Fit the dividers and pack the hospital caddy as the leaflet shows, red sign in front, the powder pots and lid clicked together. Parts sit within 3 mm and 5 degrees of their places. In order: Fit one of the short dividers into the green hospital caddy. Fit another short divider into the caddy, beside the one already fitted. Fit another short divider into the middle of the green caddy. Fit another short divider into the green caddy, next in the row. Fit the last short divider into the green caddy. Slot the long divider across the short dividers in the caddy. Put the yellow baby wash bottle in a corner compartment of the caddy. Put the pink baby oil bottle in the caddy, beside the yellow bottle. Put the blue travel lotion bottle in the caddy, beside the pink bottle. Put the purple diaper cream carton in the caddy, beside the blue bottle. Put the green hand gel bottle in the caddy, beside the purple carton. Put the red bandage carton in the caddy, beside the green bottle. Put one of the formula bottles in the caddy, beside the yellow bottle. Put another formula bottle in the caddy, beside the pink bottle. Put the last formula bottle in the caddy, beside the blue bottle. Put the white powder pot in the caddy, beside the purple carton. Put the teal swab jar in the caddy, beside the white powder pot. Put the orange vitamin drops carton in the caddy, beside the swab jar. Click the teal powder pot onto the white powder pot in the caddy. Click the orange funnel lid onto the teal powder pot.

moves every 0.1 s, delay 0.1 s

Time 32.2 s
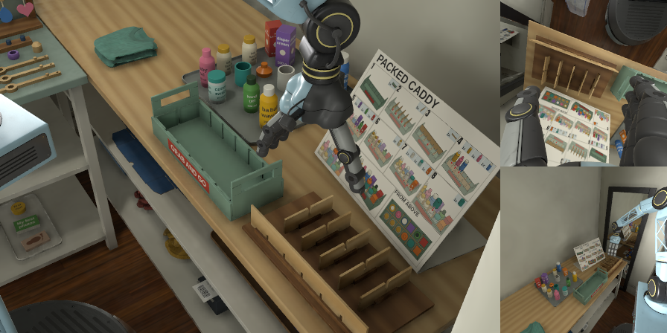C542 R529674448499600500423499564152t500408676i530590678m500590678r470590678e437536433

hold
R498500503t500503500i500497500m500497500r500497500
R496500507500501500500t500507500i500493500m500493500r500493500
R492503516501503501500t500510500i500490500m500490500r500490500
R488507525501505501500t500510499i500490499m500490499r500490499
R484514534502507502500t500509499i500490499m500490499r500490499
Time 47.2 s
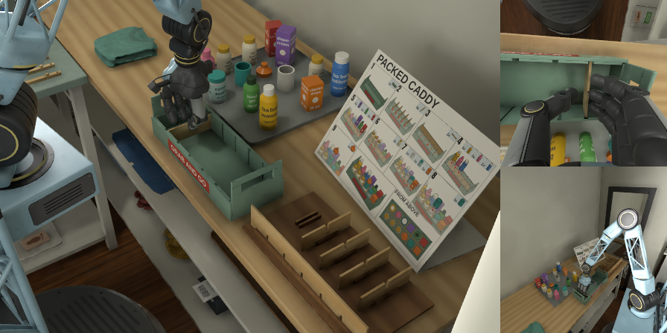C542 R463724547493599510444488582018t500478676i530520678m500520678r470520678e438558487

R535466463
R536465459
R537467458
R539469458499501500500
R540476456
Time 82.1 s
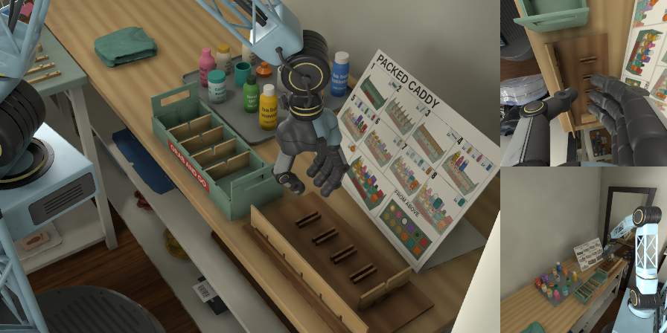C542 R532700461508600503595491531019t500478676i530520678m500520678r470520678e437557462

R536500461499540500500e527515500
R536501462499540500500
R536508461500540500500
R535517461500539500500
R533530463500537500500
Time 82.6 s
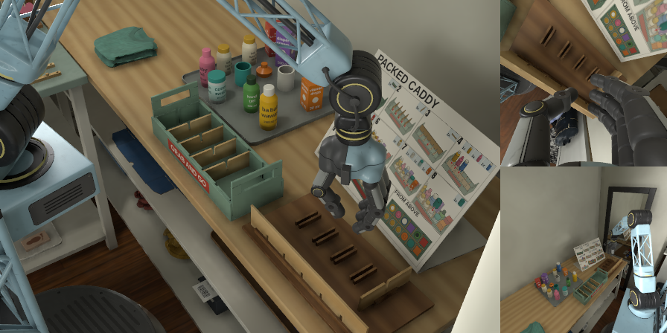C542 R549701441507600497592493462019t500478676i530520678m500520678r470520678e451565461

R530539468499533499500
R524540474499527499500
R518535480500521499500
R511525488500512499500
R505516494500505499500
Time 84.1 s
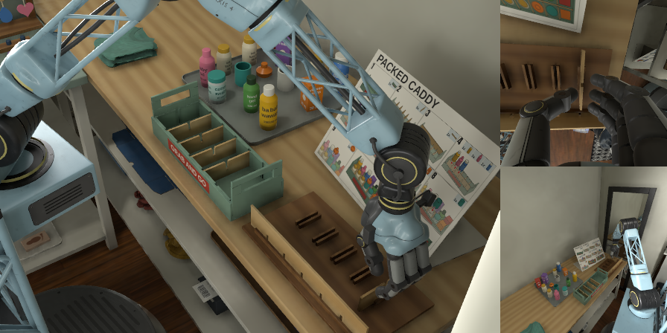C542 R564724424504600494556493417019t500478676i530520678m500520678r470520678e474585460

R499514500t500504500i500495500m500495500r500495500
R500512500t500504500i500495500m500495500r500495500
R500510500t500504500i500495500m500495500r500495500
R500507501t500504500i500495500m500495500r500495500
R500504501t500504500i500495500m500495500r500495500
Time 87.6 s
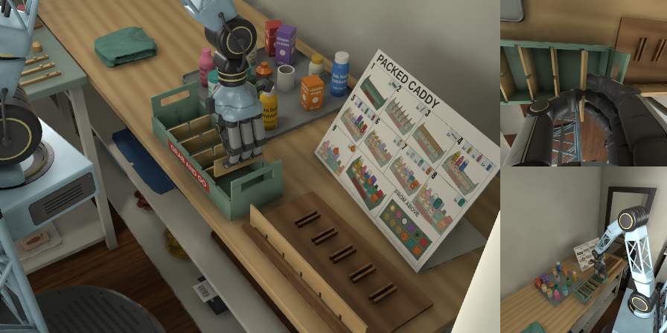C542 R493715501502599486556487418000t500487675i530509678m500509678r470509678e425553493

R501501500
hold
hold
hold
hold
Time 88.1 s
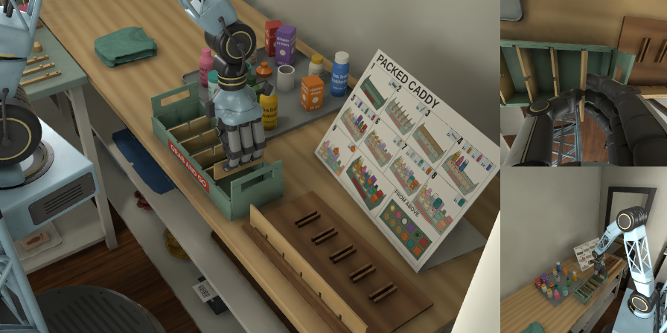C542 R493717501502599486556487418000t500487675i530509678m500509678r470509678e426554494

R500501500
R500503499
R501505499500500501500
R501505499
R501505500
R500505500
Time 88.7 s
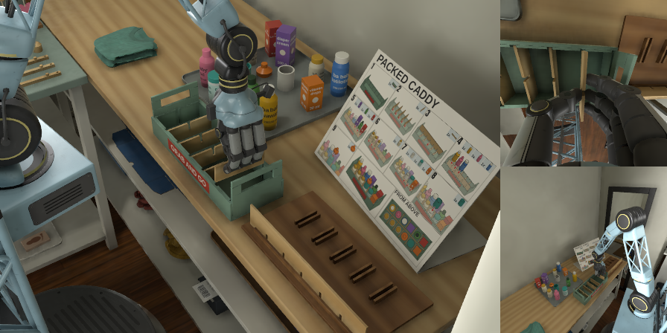C542 R494718500501599486556488418000t500487675i530509678m500509678r470509678e428555494

R501505501501500499500
R501504500501500498500
R500503500502500497500
R499502500502500497500
R499503499502500498500
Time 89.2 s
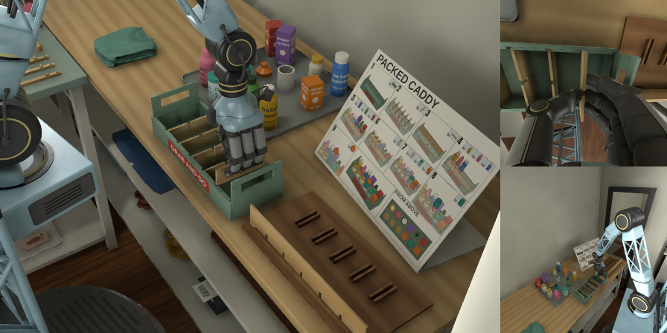C542 R494721501503599488556488418000t500487675i530509678m500509678r470509678e429555495

R499504499501500499500
R499506500
R499506500
R499506500
R500505500
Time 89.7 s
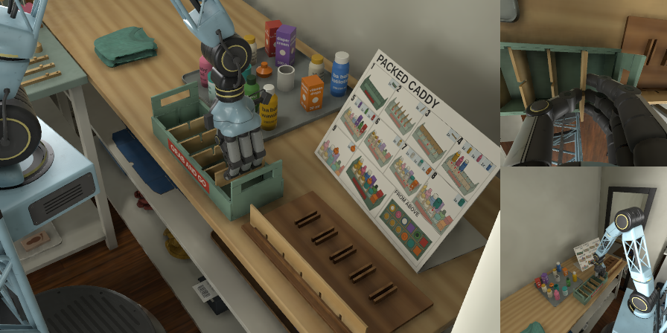C542 R494723500505599489555488418000t500487675i530509678m500509678r470509678e430556495

R500506500
R500506500
R500506500
R500505500
R500506500
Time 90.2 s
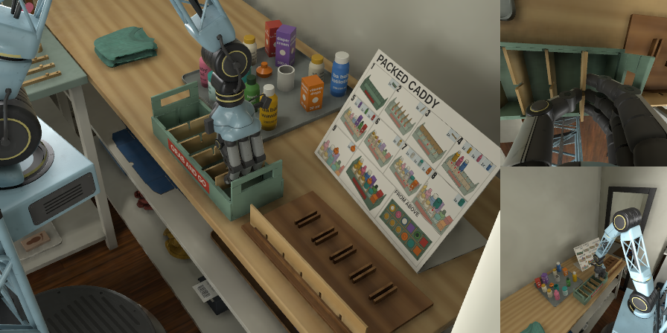C542 R494726500505599489555488418000t500487675i530509678m500509678r470509678e432557496

R500506500
R500506500
R500506500
R499506500t500511495i500493497m500494497r500494497
R499506500t500501500i500499500m500499500r500499500
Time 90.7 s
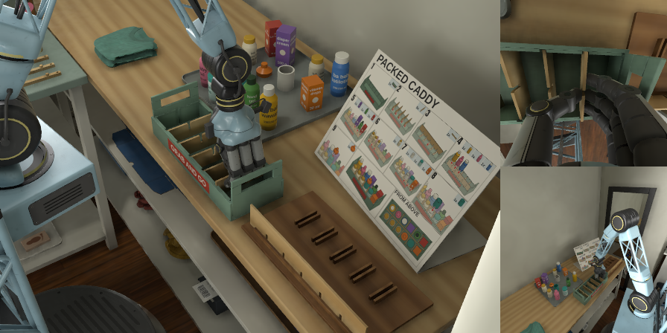C542 R494729500505599489555488418000t500487675i530509678m500509678r470509678e435558498

R500505500t500499500i500501500m500501500r500501500
R500505500
R500504500t500499499i500501499m500501499r500501499
Ri500501500
Rt500495500i500505500m500505500r500505500
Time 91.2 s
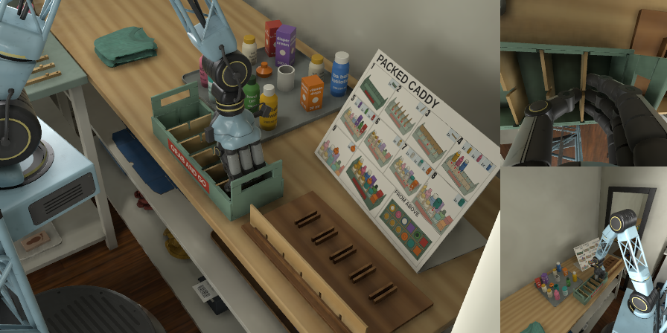C542 R494732500505599489555488418003t500485675i530511678m500511678r470511678e437560499

Rt500494500i500507500m500507500r500507500
Rt500494501i500506500
Rt500497501
R500495500t500500501
R500489500
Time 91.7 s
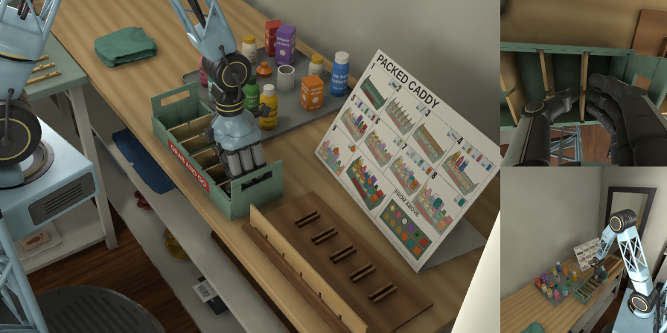C542 R494732500505599489555488418015t500479675i530518678m500518677r470518678e437560499

R500478500
R500468500t500498500i500502500m500502500r500502500
R500456499
R501448497500498500500i500502500
R507447487500491500500
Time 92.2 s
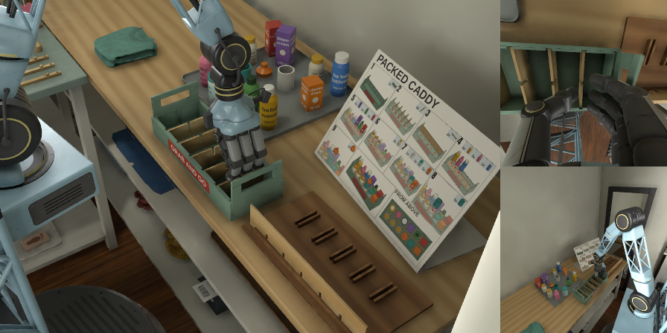C542 R493719500506599489555488418018t500478676i530519678m500519678r470519678e426554494

R513453475500482500500
R518470466500476501500
R519487462500473501500
R519498462500473501500
R519500461500473501500
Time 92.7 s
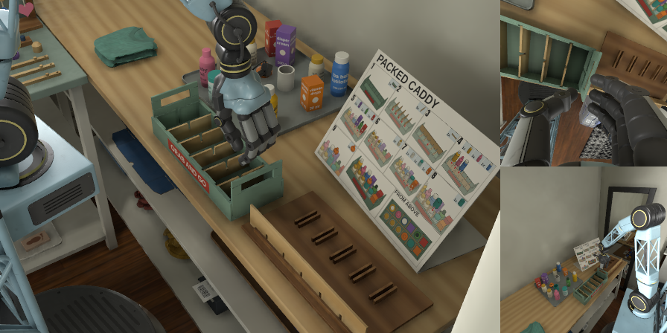C542 R499700488508599493578489438019t500477676i530520678m500520678r470520678e413548481

R519499461500473501500
R520499461500472501500
R520500461499472500500
R520500461499471500500
R520502460499471501500
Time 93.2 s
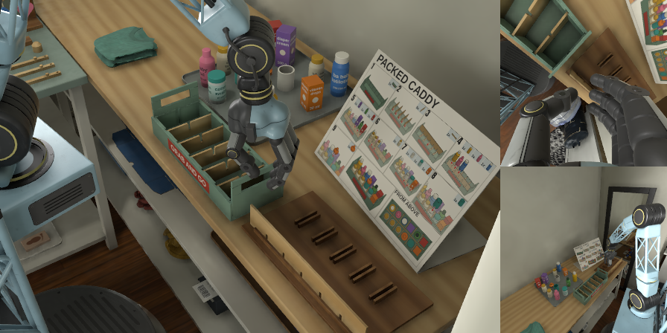C542 R509700469509600498598491481019t500477676i530520678m500520678r470520678e420550474

R521503458500470501500
R522509458500470501500e525511473
R521521458499470501500
R520531461499472501500
R516534469499477501500
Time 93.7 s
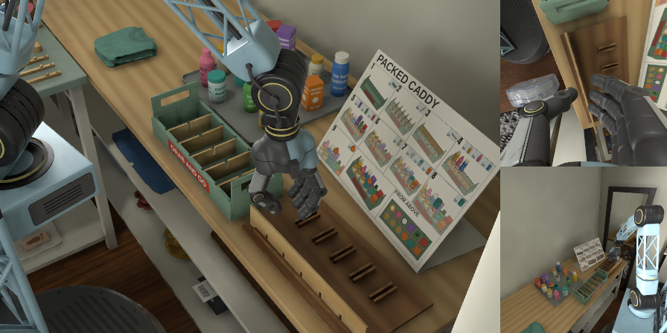C542 R519704448507600502594493533019t500477676i530520678m500520678r470520678e432555463

R511529478500483500500
R505520489500491499500
R502513495500496499500
R501506499
hold
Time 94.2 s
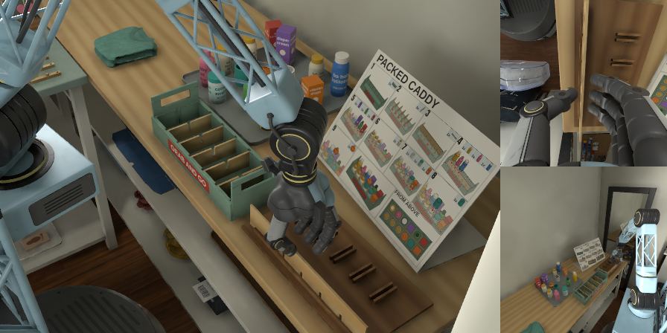C542 R525717438505600504583493556019t500477676i530520678m500520678r470520678e444562453

hold
hold
hold
R500505500
R500510500t500502500i500498500r500499500
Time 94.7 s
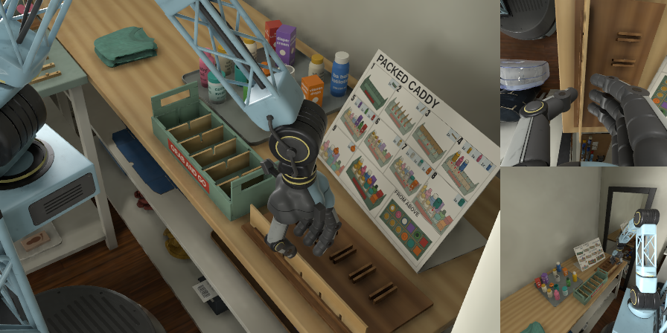C542 R525718438506600504583493556019t500477676i530520678m500520678r470520678e445562453

R501516500t500505500i500495500m500496500r500496500
R501518499
R501518499t500505500i500495500r500496500
R500515500t500505500i500495500m500496500r500496500
R500511500t500505500i500495500m500496500r500496500
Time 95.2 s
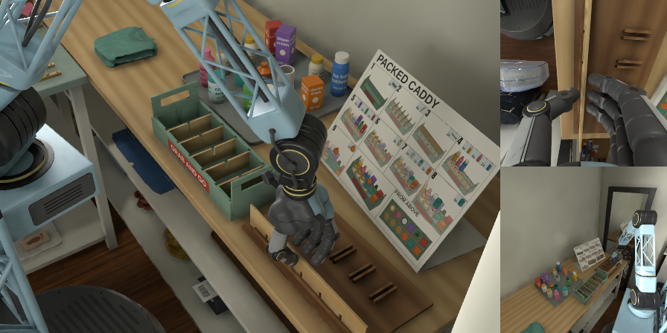C542 R525725438505600504583493556012t500482676i530516678m500517678r470516678e450566451

R499509500t500505500i500495500r500496500
R500505500t500505500i500495500m500496500r500496500
Rt500499500i500499500m500496501r500496501
Rt500499499i500500499m500496500r500499500
R500500500t500502499i500498499m500501500
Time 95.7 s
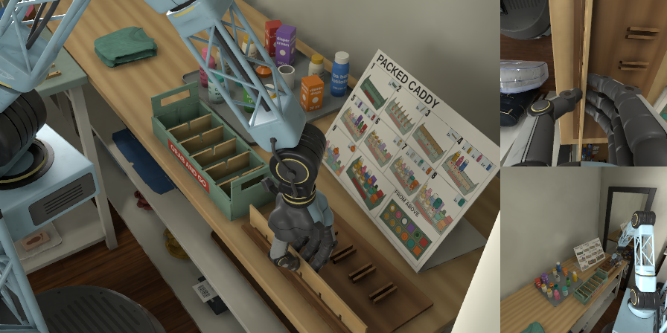C542 R525729438506600504583493556003t500486676i530511679m500512678r470512678e452568451

Rt500512496i500493498m500497498r500496498
R500497500t500521491i500489496m500493496r500491496
R500491500t500525487i500486494m500488495r500487494
R500480500i500485494
R500468500t500523488
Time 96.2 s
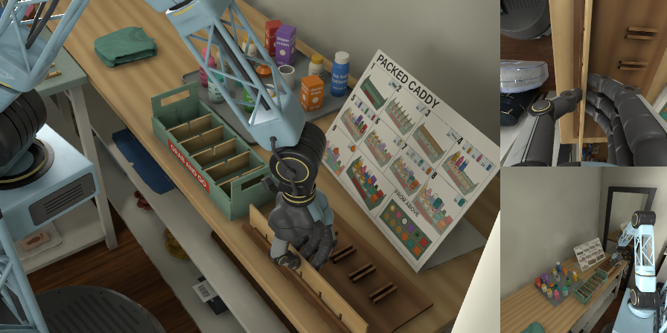C542 R525728438506600504583493556000t500488675i530511678m500511678r470511678e451567451

R500454501
R499442501
R495439510500501500500
R488444524500503500500
R480459541500505500500
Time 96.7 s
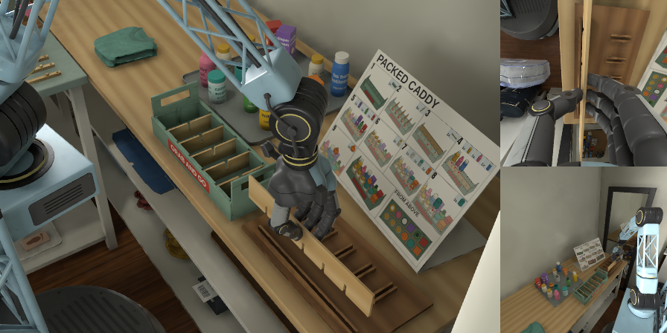C542 R524704439506600504583492556000t500488675i530510678m500511677r470511678e436557456

R473478552500506501500
R468493559500507501500
R468499561500507500500
R468499562501507500500
R468499561501507500500
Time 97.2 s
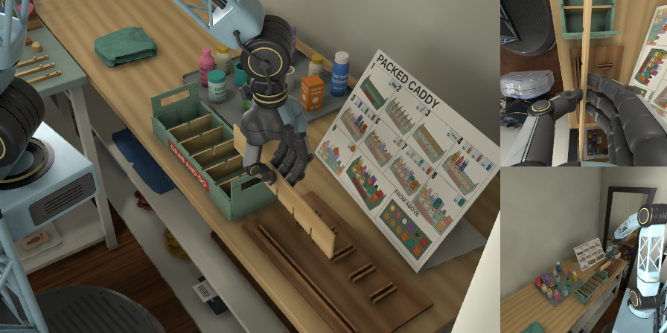C542 R512693465507600502588493547000t500488675i530510678m500511677r470511678e418549468

R468500561501507501500
R468500562501507500500
R468500562501508500500t500522489i500485493
R468500561501507500500
R468500561501507501500
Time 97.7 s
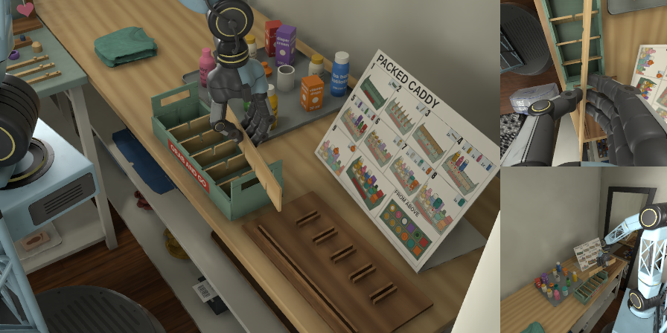C542 R496693496508600502593492535000t500488675i530510678m500511677r470511678e406547475

R469500561501507500500
R470506558501507500500
R472516553501506500500
R480528539501504501500
R490537520
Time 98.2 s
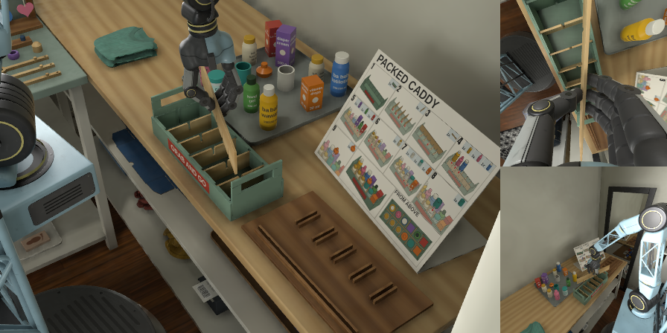C542 R480696525509600500597491523000t500488675i530510678m500511677r470511678e403546481

R497536505501501501500e533508511
R500526499
R500514499
R500505500
hold
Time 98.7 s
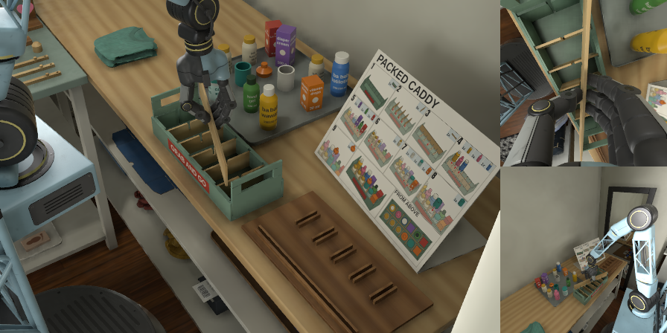C542 R478710530508600501598492521000t500488675i530510678m500511677r470511678e415549486

R501500499
hold
hold
hold
R500501499500497499500
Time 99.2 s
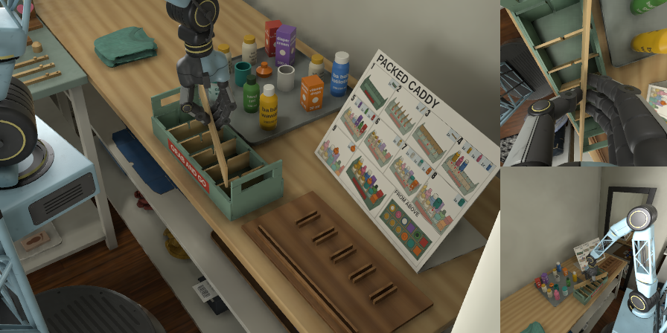C542 R478710530508600501598492521000t500488675i530510678m500511677r470511678e416550487

R500503499500494499500
R500506498500488500500
R499508497501484500500i500484492
R499507496501484500500
R499505497501487499500
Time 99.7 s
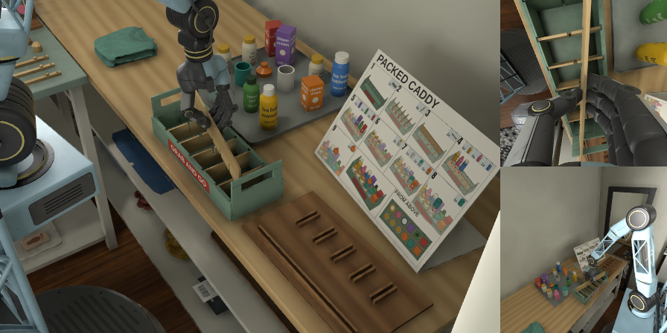C542 R478713529508600503592491538000t500488675i530510678m500511677r470511678e418550486

R500504499500490500500
R500504499500491500500
R500503499500492500500
R499502499500494500500
hold
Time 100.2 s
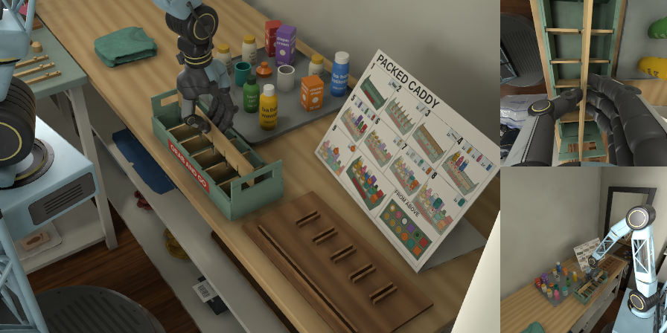C542 R477715529508600505585491553000t500488675i530510678m500511677r470511678e420551485

R500500500500498500500
R500500500
hold
hold
hold
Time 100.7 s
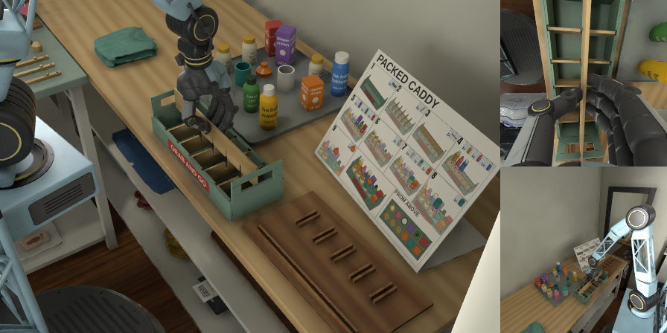C542 R477715529508600505583491555000t500488675i530510678m500511677r470511678e421551484

hold
R500501500
R500503499500501500500
R500505499
R500506499
R500506499t500521490
R500506500
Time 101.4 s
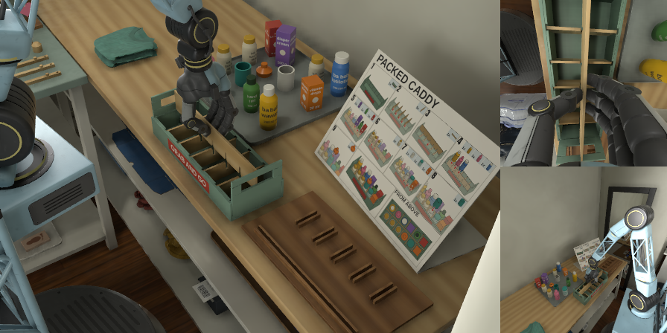C542 R477717529508600505584491554000t500488675i530510678m500511677r470511678e422551485

R500506500
R500506500
R500505500
R500505500
R500505500
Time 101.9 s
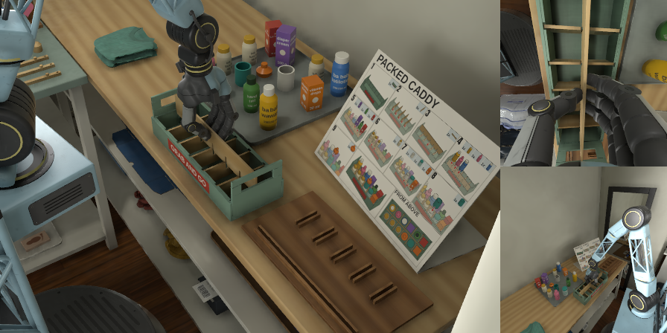C542 R477720529507600505584491554000t500488675i530510678m500511677r470511678e425552487

R500506500
R500506500
R500506500
R500505500
R500505499
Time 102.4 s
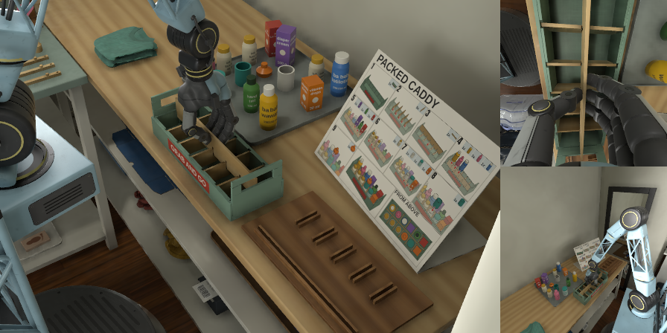C542 R477724529507600505584491554000t500488675i530510678m500511677r470511678e428554488

R500505499
R500505500
R500506500
R500506500t500516493i500488494m500491496r500490496
R500506500t500505498i500496498m500497499r500497499
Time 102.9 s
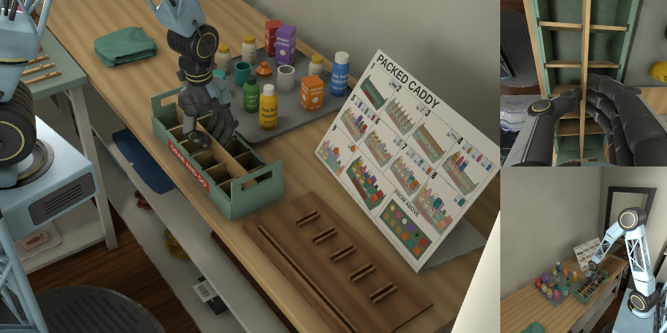C542 R477726529508600505584491554000t500488675i530510678m500511677r470511678e430555490

R500505500t500499500i500501500m500501500r500501500
R500505500
R500505499t500499500m500501500r500501500
Ri500500499
R500500500t500496500i500502499m500502499r500502499
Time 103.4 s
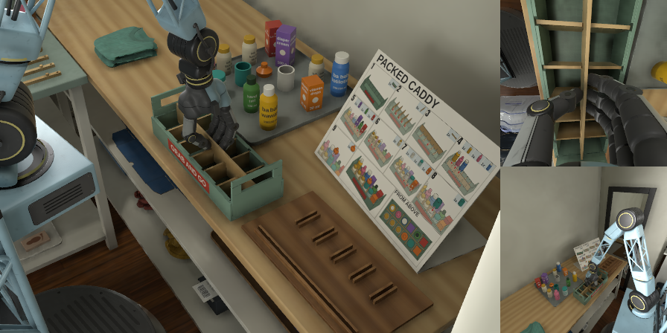C542 R477728529508600505584491554002t500488675i530512678m500513678r470514678e432556491

Rt500491501i500506500m500506500r500506500
Rt500490501i500507500m500506500
Rt500491501i500505500m500504500r500503500
Rt500492501i500501500m500501500
hold
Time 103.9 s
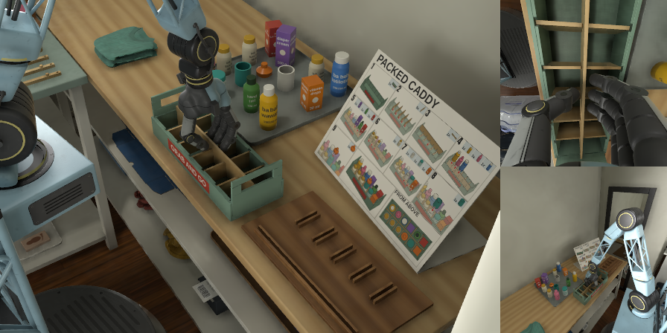C542 R477728529508600505584491554015t500480675i530519678m500518678r470519678e432556491

Rt500495501
R500500498
Rt500498501
hold
Rt500499501
hold
Rt500500501
hold
R501498499t500500501
R501493499t500500501
R501485499
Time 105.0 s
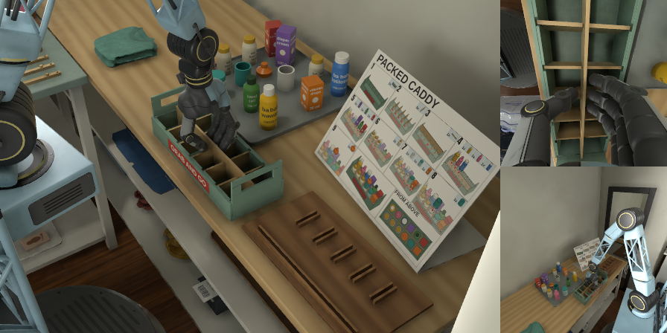C542 R477728529507600505584491554017t500478676i530518678m500518678r470518678e431556491

R501472499t500501500
R500463500t500502499
R500458500
R500463500
R500473501
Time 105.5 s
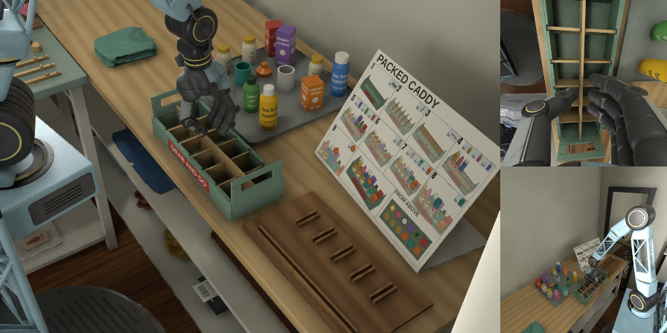C542 R477714528508600505584491554016t500479676i530518678m500518678r470518678e419550484

R500484501
R500493500
hold
hold
hold
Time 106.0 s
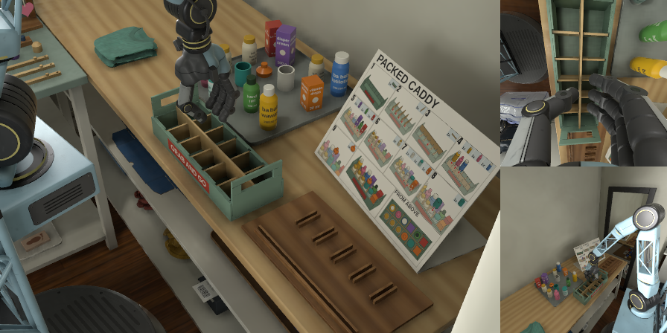C542 R477706528508600505584491554015t500479676i530518678m500518678r470518678e411548482

Rt500498501i500503501m500502501r500503501
Rt500484505i500521506m500516505r500523506
Rt500460508i500557504m500540507r500556504
Rt500440502i500585490m500555502r500585490
Rt500443496i500576481m500552496r500575481
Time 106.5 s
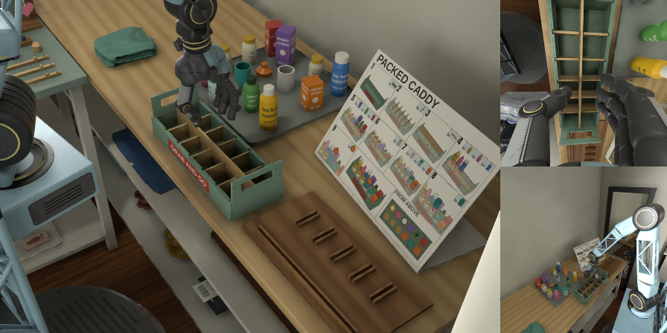C542 R477706528508600505584491554062t500458683i530553685m500543685r470553685e411548482

Rt500462493i500554475m500538493r500546481
Rt500480494r500520488
Rt500488496i500514489r500515489
Rr500511491
R501499501t500500499m500498500
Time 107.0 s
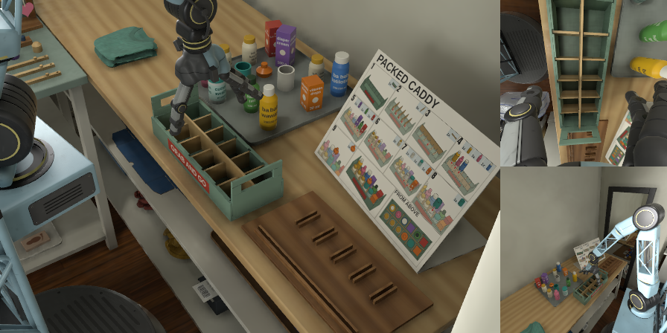C542 R477706528508600505584491554152t500409677i530622659m500590678r470620661e411548482

R504497504t500506500m500494500
R508493508t500510500m500491500
R514489514499501501500t500510499m500490499
R522486521t500510499m500489499
R530488530499501501500t500509499m500489499
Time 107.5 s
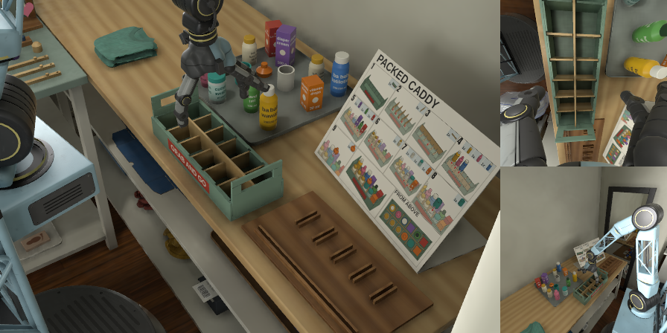C542 R481702532507600504584492553137t500418676i530624657m500579678r470622660e412548482

R537491536500501502500t500507500m500489500
R541495541499501502500t500506500m500490500
R542499542499501501500t500506500m500489500
R541500542499501501500t500507499m500489500
R537501538500502501500t500508499m500488500e537520518
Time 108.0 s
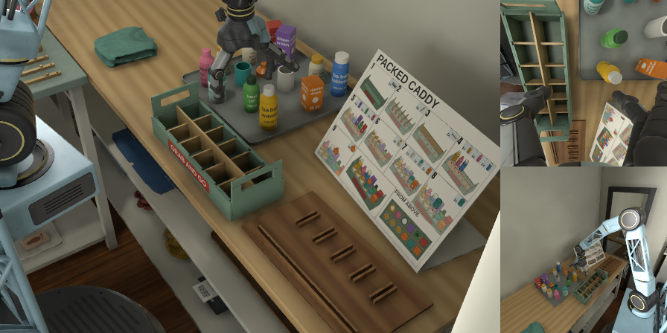C542 R500699551504600502585496552110t500428676i530624657m500562678r470622660e429554490

R532504531t500509500m500488501
R522508522t500509500m500488500
R512509512t500509500m500488500
R505507505t500509500m500488500
R502504501t500509500m500488500
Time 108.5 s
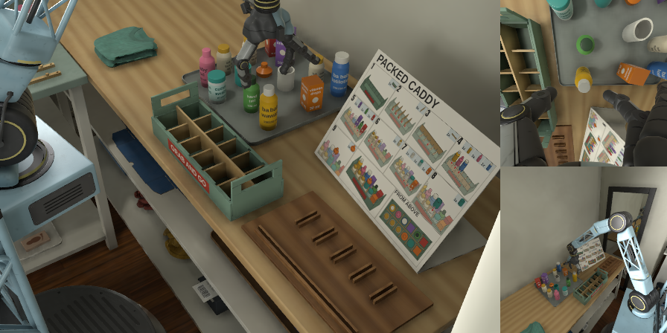C542 R512702563502600502586497551081t500440676i530624657m500545678r470622660e443563498

R500501500500500500500t500509500m500489500
Rt500510500m500495500
R500500500t500511500m500496500
Rt500512500
Rt500512500
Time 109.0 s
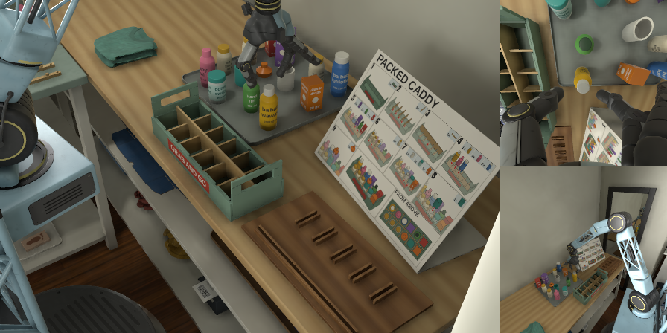C542 R513703563502600502586497551057t500453676i530624657m500534678r470622660e444563498

Rt500501500m500497500
Rt500507499i500497503m500486497r500501499
Rt500502500i500501500m500501500r500503497
R500503499t500505500m500503500
R500506499t500504500r500504496
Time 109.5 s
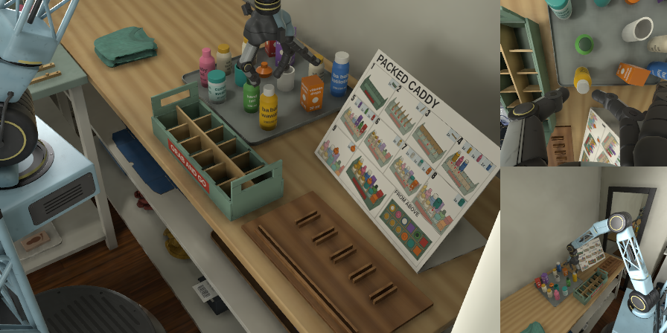C542 R513703563502600502586497551042t500462676i530624657m500527677r470621660e444563498

R501512498t500503500r500505496
R501515498t500501500m500500501r500503497
R501517499t500503500m500496500
R501516500t500505500
R500513500m500495500
